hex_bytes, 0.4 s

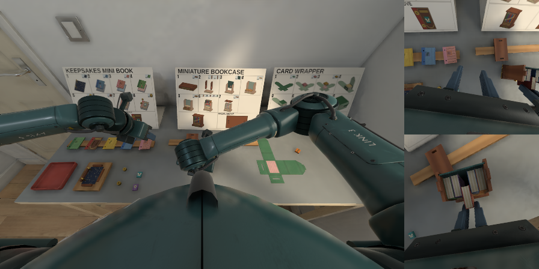R -10 461 241, 8 93 37, 97 0 -23, 13. L -205 383 318, 13 89 43, 96 0 -29, 40. Base. Head 0 50. Camera 541, 0 76 65, 100 0 0

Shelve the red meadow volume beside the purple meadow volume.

8817FB83F800800800EBA800800800800800800A2E800800800800800
